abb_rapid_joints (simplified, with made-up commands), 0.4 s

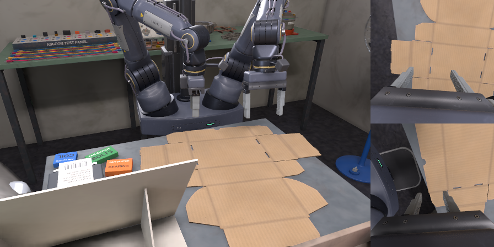R joints -16 22 18 101 -25 71 -38, 399 -70 92, 0 1 -100, 99 -14 0, 51. L joints -17 28 7 85 -28 67 29, 522 108 118, 20 -1 -98, -6 -100 0, 90. Torso joints 381. Base. Camera 1225 -289 495, -86 20 -47, 23 97 -1
T_ROB_R: MoveAbsJ [-15.7,22.5,17.8,100.6,-24.5,70.9,-38.0], v10, fine, tool0;
T_ROB_R: g_MoveTo 50.5;
T_ROB_L: MoveAbsJ [-16.6,27.9,7.1,84.6,-28.1,66.7,28.6], v10, fine, tool0;
T_ROB_L: g_MoveTo 90.0;
Set_torso [380.7];
Set_base [0.0,0.0,0.0];

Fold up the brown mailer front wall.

T_ROB_R: MoveAbsJ [-15.6,23.0,18.3,100.6,-25.5,70.8,-41.4], v10, fine, tool0;
T_ROB_L: MoveAbsJ [-21.0,36.8,6.8,77.4,-30.7,63.9,32.8], v200, fine, tool0;
